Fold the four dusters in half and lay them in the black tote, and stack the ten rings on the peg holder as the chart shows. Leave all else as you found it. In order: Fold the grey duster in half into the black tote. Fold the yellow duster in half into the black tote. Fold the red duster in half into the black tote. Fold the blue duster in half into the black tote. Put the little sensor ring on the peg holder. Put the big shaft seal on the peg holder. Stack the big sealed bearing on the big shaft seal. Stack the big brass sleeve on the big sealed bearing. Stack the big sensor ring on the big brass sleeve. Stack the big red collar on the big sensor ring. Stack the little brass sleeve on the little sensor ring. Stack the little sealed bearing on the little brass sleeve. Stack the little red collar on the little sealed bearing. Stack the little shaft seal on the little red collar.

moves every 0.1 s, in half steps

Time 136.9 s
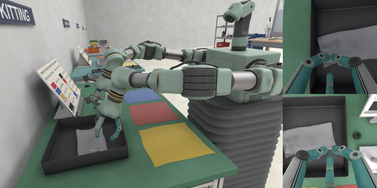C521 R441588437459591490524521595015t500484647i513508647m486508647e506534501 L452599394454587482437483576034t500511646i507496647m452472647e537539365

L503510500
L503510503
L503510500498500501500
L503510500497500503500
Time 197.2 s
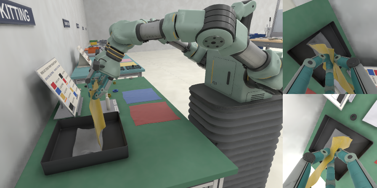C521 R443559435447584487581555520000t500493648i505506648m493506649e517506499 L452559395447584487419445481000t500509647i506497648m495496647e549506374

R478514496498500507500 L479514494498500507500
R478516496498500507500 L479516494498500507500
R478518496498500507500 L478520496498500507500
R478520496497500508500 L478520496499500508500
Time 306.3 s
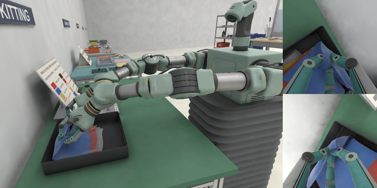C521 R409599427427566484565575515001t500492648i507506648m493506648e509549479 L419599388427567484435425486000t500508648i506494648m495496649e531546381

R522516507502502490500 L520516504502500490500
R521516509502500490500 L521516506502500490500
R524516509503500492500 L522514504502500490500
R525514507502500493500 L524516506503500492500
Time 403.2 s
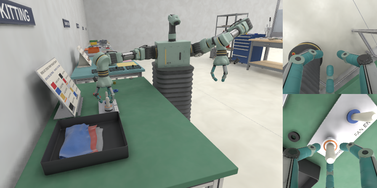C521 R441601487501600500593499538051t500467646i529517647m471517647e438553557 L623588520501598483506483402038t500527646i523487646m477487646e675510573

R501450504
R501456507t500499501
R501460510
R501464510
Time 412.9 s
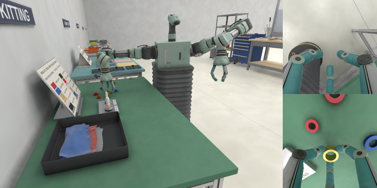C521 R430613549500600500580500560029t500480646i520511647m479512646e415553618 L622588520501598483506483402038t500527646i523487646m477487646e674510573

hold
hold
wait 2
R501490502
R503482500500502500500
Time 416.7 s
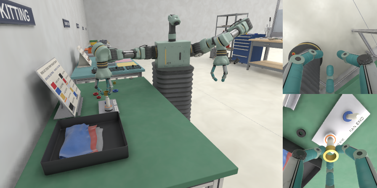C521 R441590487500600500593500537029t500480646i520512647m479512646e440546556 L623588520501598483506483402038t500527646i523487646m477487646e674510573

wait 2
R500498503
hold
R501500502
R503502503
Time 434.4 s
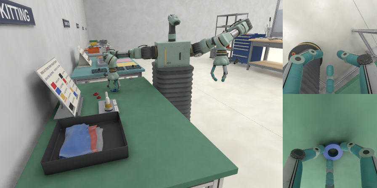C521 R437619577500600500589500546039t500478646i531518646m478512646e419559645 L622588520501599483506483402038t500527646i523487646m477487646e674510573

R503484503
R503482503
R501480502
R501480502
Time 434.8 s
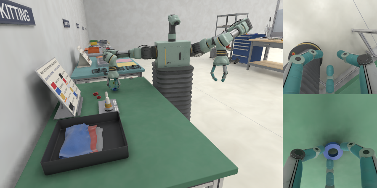C521 R437616578500600500589500546039t500478646i531517646m479512646e419559646 L622588520501598483506483402038t500527646i523487646m477487646e674510573

R501482502
R501484502
R501488502
R501492502
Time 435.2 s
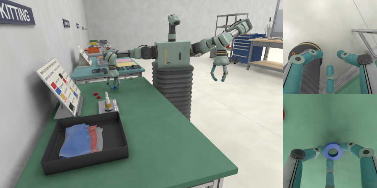C521 R437614577500600500589500546039t500478646i531517646m479512646e419558645 L622588520501598483506483402038t500527646i523487646m477487646e674510573

hold
hold
R503490497
R502482493
R502474485500502500500
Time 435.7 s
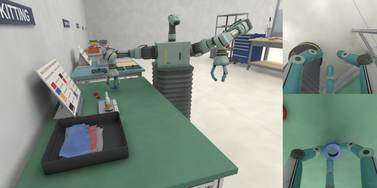C521 R437612576500600500589500546039t500478646i531517646m479512646e418557644 L622588520501598483506483402038t500527646i523487646m477487646e674510573

R503468479
R505460472
R504452468500502500500
R503450460
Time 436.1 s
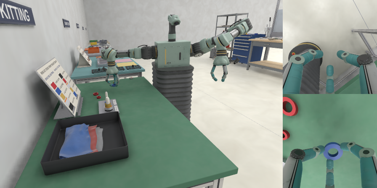C521 R438605571500600500590500545039t500478646i531517646m479512646e417556638 L622588520501598483506483402038t500527646i523487646m477487646e674510573

R503452455500502500500
R505456448501502502500
R503458442
R502462435500502500500
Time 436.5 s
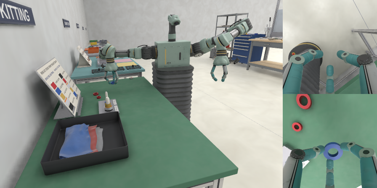C521 R438597560500600501590500543039t500478646i531517646m479512646e415553626 L622588520501598483506483402038t500527646i523487646m477487646e674510573

R501464431
R501468428498502501500
R501468428
R502470426498502501500
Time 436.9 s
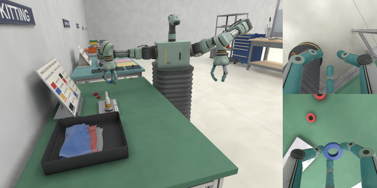C521 R438591547500600500591500542039t500478646i531517646m479512646e415552612 L622588520501598483506483402038t500527646i523487646m477487646e675510573

R502472426
R504478428500502500500
R504482428
R504486428500502500500e521490426
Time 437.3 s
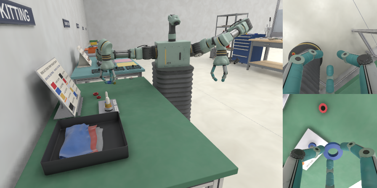C521 R438588532500600501591499541039t500478646i531517646m479512646e417551597 L622588520501598483506483402038t500527646i523487646m477487646e675510573

R504488428498504501500e522486433
R504490428e523488432
R504492428
R505492429498502501500
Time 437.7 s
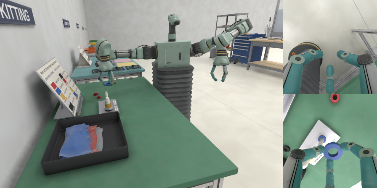C521 R438587518500600501592500540039t500478646i531517646m479512646e421549585 L623588520501598483506483402038t500527646i523487646m477487646e675510573

R505494429
R506496431498502501500t500507498i486494496m512496495
R508496430500502500500
R509498431500502500500
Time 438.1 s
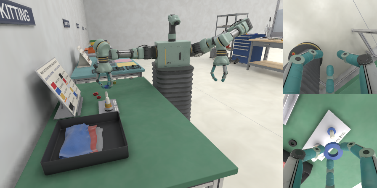C521 R439587505500600501592499539039t500478646i531517646m479513646e427548573 L622588520501598483506483402038t500527646i523487646m477487646e675510573

R509500431e544484435
R510502438498502501500e542484445
R510500444
R507502454
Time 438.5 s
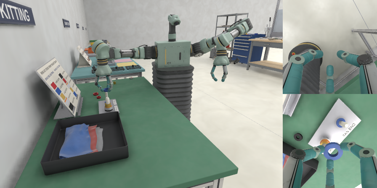C521 R440587493500600501593499538039t500478646i531517646m479513646e435545562 L623588520501598483506483402038t500527646i523487646m477487646e675510573

R506502461
R505506472
R503506479
R502506485
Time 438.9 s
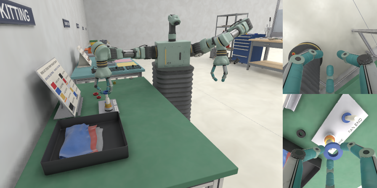C521 R441589487500600501593500538039t500478646i531517646m479513646e440545557 L623588520501598483506483402038t500527646i523487646m477487646e675510573

R502502487
R503502492
R503500495
hold
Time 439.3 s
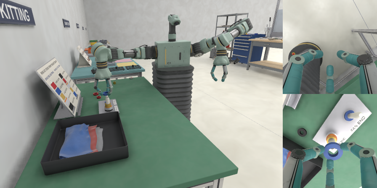C521 R441590485500600501593500538039t500478646i531517646m479513646e442545554 L623588520501598483506483402038t500527646i523487646m477487646e675510573

hold
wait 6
Rt501507497i486495496m512495495
hold
R503500503
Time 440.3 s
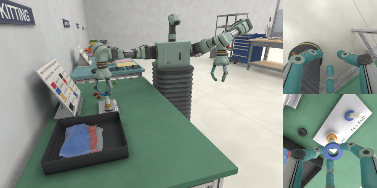C521 R441590485500600500593500538039t500478646i530518646m479513646e442545554 L623588520501598483506483402038t500527646i523487646m477487646e675510573

R503502503
R503506503
R501506504498502501500
R501508504
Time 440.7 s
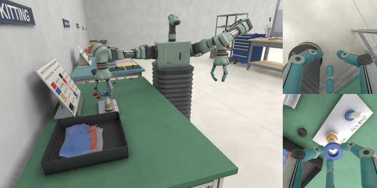C521 R441591485500600500593500537039t500478646i530518646m479513646e441546555 L623588520501598483506483402038t500527646i523487646m477487646e675510573

R501508504
R503508503
R503508503
R503508503
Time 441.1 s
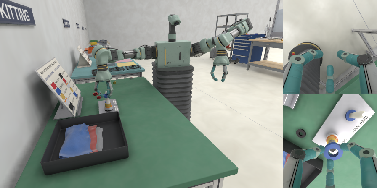C521 R441594485499600500593501537039t500478646i530518646m479513646e441547555 L623588520501598483506483402038t500527646i523487646m477487646e675510573

R501508502
R501506502
R503506503
R503506503
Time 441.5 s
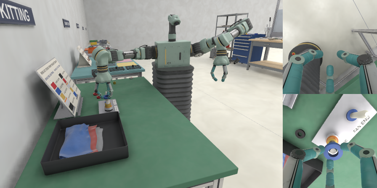C521 R441596485499600500593501537039t500478646i530518646m479513646e441548555 L623588520501598483506483402038t500527646i523487646m477487646e675510573

R503508503
R503508503
R503508503
R501508504
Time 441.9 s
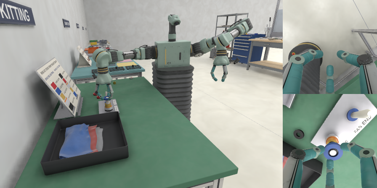C521 R441598485499600500593501537039t500478646i530518646m479513646e441550555 L623588520501598483506483402038t500527646i523487646m477487646e675510573

R501508504
R501508504
R501510502
R501510502
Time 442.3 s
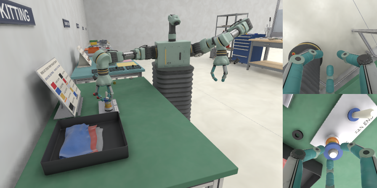C521 R441600485499600500593501537039t500478646i530518646m479513646e440551555 L623588520501598483506483402038t500527646i523487646m477487646e675510573

R503510503t501506498i487493496m512496495
R503508503
R501508504
R500508503
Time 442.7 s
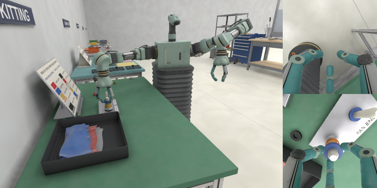C521 R441602485499600500593501537039t500478646i531518646m479513646e440552555 L623588520501598483506483402038t500527646i523487646m477487646e675510573

R500508503
R501506502
R503506503
R503504503
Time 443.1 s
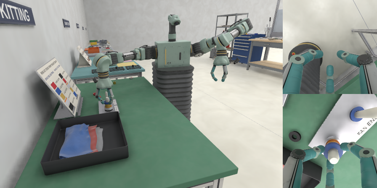C521 R441604485499600500593501537039t500478646i531518646m479513646e440553555 L623588520501598483506483402038t500527646i523487646m477487646e675510573

R501502504
R501500504
R501500504
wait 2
Rt500503499i493497499m506498498
Rt500499500i500500501m501500500
Rt500498500i501501500m499501500
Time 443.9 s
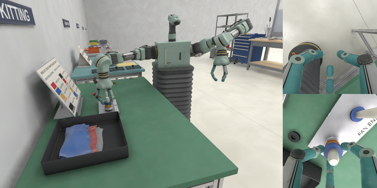C521 R441605485499600500593501537041t500477646i531518647m478513646e440554556 L623588520501598483506483402038t500527646i523487646m477487646e675510573

Rt500497500i502501500m498501500
Rt500497500i503502500m497502500
Rt500489500i507504500m493504500
Rt500488500i506503500m492505500
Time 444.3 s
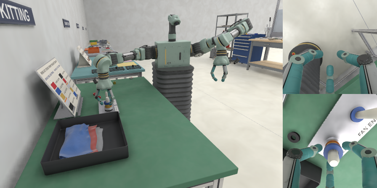C521 R441605485499600500593501537054t500469647i536521647m473516646e440554556 L622588520501599483506483402038t500527646i523487646m477487646e675510573

Ri502501500
Ri498499500
Ri495497500
Rm499500500
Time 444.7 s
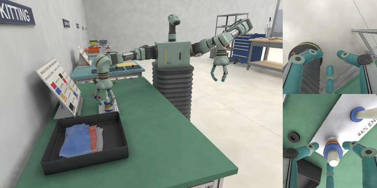C521 R441605485499600500593501537060t500463647i535520647m468519646e440554556 L623588520501598483506483402038t500527646i523487646m477487646e675510573

R501494502
R501492502
R503490503
R503486503
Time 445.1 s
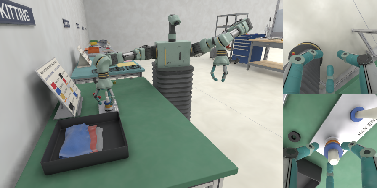C521 R441604485499600500593500537059t500463647i533519647m468519646e440553556 L623588520501598483506483402038t500527646i523487646m477487646e675510573

R503482503
R501476502
R501470502
R501466504
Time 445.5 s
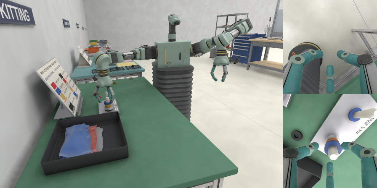C521 R441600485500600500593500537059t500463647i533519647m468519646e440551555 L623588520501598483506483402038t500527646i523487646m477487646e675510573

R502462506
R501460507
R499460508
R498464510
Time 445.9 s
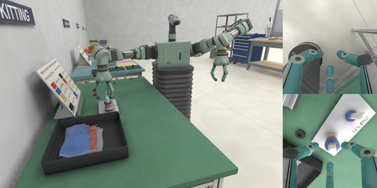C521 R441594486499600500593501537059t500463647i533519647m468519646e440548556 L623588520501598483506483402038t500527646i523487646m477487646e675510573

R498470513
R499478511
R499482508
R500488506
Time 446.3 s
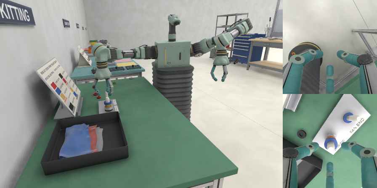C521 R440590487499600500593501537059t500463647i533519647m468519646e439545557 L623588520501598483506483402038t500527646i523487646m477487646e675510573

hold
hold
hold
R498496513
R494494524
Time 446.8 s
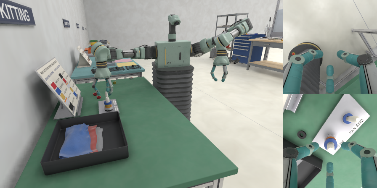C521 R440590488499600500593501537059t500463647i533519647m468519646e439545557 L623588520501599483506483402038t500527646i523487646m477487646e675510573

R488494537499498498500
R481494548
R474494562500496500500
R472494572500496500500
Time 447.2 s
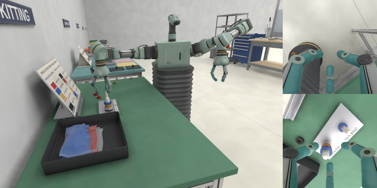C521 R436589497500600499592501538059t500463647i533519647m468519646e433546565 L622588520501598483506483402038t500527646i523487646m477487646e675510573

R469492577502494499500
R468492579502494499500
R468492579
R469494580500496500500
